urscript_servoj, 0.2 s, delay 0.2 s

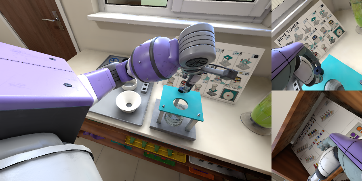R joints -38 15 5 130 66 41 43, 264 -315 94, 98 21 0, 21 -98 0, 96, tips 15 -12 123, 21 106 124, 4 106 125, -13 107 122. L joints 80 38 -41 126 36 -114 63, 498 158 201, 0 0 -100, -98 -21 -1, 19, tips 14 -30 124, 23 -64 125, 6 -63 125, -10 -43 56. Torso joints 398. Base. Head 50 46. Camera 149 61 499, 45 53 -72, 76 -65 0
servoj([-0.6592, 0.2685, 0.0805, 2.2689, 1.1549, 0.7111, 0.7523]) # right
rq_move(0) # right
set_thumb([0.015, -0.012, 0.123]) # right
set_index([0.021, 0.106, 0.124]) # right
set_middle([0.004, 0.106, 0.125]) # right
set_ring([-0.013, 0.107, 0.122]) # right
servoj([1.4023, 0.6579, -0.7090, 2.2056, 0.6198, -1.9822, 1.0924]) # left
rq_move(204) # left
set_thumb([0.014, -0.030, 0.124]) # left
set_index([0.023, -0.064, 0.125]) # left
set_middle([0.006, -0.063, 0.125]) # left
set_ring([-0.010, -0.043, 0.056]) # left
set_torso([0.398])
set_base([0.000, 0.000, 0.0000])
set_head([0.8687, 0.8091])

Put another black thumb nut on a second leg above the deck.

servoj([1.8517, 0.5612, -1.3067, 2.1925, 0.8531, -2.0138, 1.7940]) # left
rq_move(244) # left
set_thumb([0.014, -0.040, 0.121]) # left
set_index([0.023, -0.060, 0.124]) # left
set_middle([0.006, -0.058, 0.123]) # left
